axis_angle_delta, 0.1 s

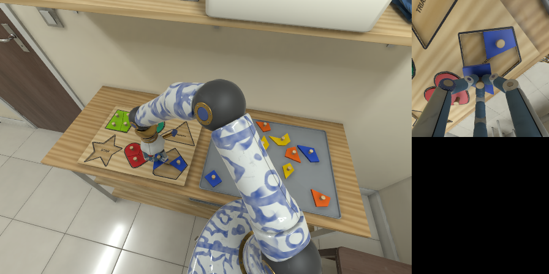R 343 433 834, 0 -1 -100, -98 -18 1, 8, tips 0 -13 146, 10 6 146, -11 6 146. Base. Camera 11 165 1526, 56 11 -82, 20 -98 0

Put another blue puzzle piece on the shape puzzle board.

position: 0.0 0.5 -1.4; rotation: 0.60 -0.20 0.78 0.7; gripper: 0.0; thumb: 0.0 0.7 -0.4; index: -1.0 -0.6 -0.6; middle: 0.8 -0.5 -0.4
base: 0.0 0.0 0.0
